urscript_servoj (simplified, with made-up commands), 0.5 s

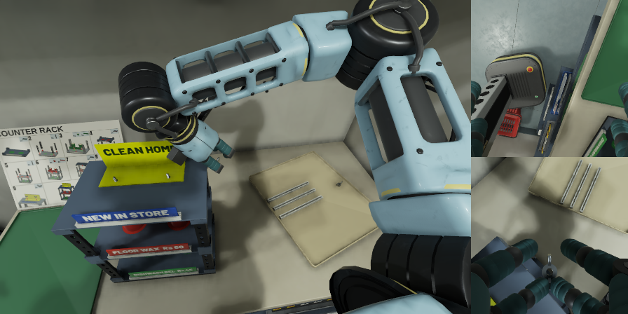R joints 123 33 -111 113 -83 102 53, 435 -185 1245, 17 -47 -86, -94 -34 0, 18, tips 19 -17 131, 19 17 131, -19 7 128, -19 -7 127. L joints 117 103 -118 124 -91 91 13, 332 402 1121, -1 -9 -100, 99 -17 0, 112, tips 19 66 131, 19 -66 131, -19 -66 131, -19 66 131. Torso joints 873. Base. Head -32 44. Camera 122 -42 1577, 61 -38 -70, -53 -85 0
right: servoj([2.1419, 0.5685, -1.9336, 1.9729, -1.4569, 1.7881, 0.9184])
right: rq_move(214)
right: set_thumb([0.019, -0.017, 0.131])
right: set_index([0.019, 0.017, 0.131])
right: set_middle([-0.019, 0.007, 0.128])
right: set_ring([-0.019, -0.007, 0.127])
left: servoj([2.0386, 1.8049, -2.0510, 2.1685, -1.5851, 1.5894, 0.2200])
left: rq_move(0)
left: set_thumb([0.019, 0.066, 0.131])
left: set_index([0.019, -0.066, 0.131])
left: set_middle([-0.019, -0.066, 0.131])
left: set_ring([-0.019, 0.066, 0.131])
set_torso([0.873])
set_base([0.000, 0.000, 0.0000])
set_head([-0.5569, 0.7703])

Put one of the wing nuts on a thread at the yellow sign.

right: servoj([2.0468, 0.2237, -1.8967, 1.6069, -1.4261, 1.7695, 0.8951])
right: rq_move(213)
right: set_middle([-0.019, -0.004, 0.122])
right: set_ring([-0.019, 0.004, 0.122])
left: servoj([2.0386, 1.8081, -2.0504, 2.1740, -1.5857, 1.5894, 0.2225])
left: set_middle([-0.019, -0.067, 0.131])
set_base([0.000, 0.000, 0.0002])
